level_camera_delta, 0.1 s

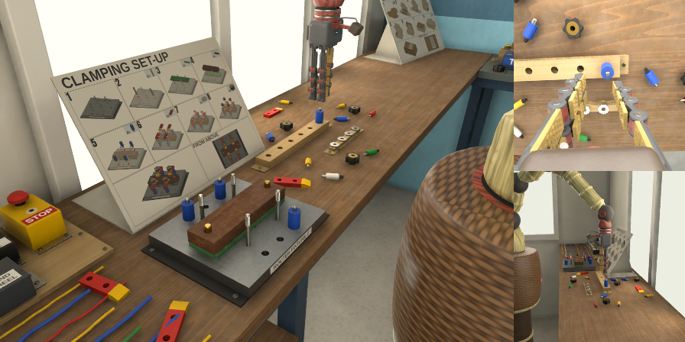R 169 341 1051, 0 100 -1, 58 1 81, 36. Base. Camera 460, 0 49 87, 100 1 0

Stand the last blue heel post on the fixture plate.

R504512516501500500500 B500500500
